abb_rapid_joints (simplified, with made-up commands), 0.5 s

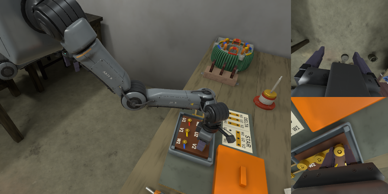R joints 20 25 43 60 75 -94 143, 308 -686 997, 0 0 -100, -100 -6 0, 32. L joints -23 -1 3 126 1 -102 -4, 294 260 1014, 0 0 -100, 0 -100 0, 94. Torso joints 657. Base. Camera -219 -743 1665, 61 44 -66, 62 -78 4
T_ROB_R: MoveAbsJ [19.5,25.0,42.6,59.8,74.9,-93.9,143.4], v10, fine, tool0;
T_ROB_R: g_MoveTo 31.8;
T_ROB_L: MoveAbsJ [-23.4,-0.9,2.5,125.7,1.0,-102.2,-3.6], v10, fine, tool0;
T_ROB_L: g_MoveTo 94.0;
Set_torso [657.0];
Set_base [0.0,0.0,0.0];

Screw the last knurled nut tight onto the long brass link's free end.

T_ROB_R: MoveAbsJ [19.7,25.1,42.7,59.7,75.1,-93.7,143.6], v10, fine, tool0;
T_ROB_R: g_MoveTo 41.7;
Set_base [-0.1,0.1,0.0];
